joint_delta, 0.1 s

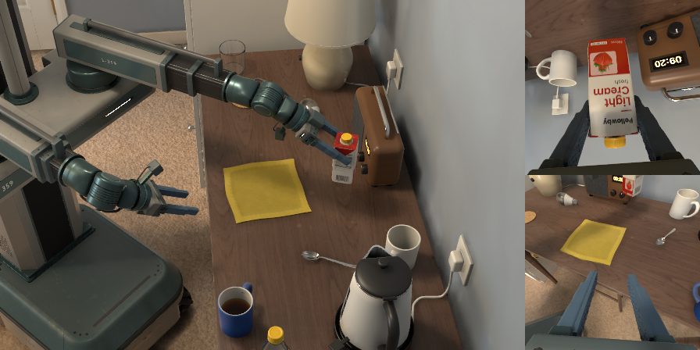R joints -2 2 16 49 -74 110, 527 22 937, 24 74 -63, 92 -38 -9, 44. L joints 14 50 62 -19 -35 23, 728 379 956, 75 37 -55, -45 89 -1, 54. Torso joints 597. Camera 1425 -798 2302, -44 53 -73, 77 63 0

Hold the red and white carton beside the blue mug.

R497500500489500505500 L501501501508491493498 T528
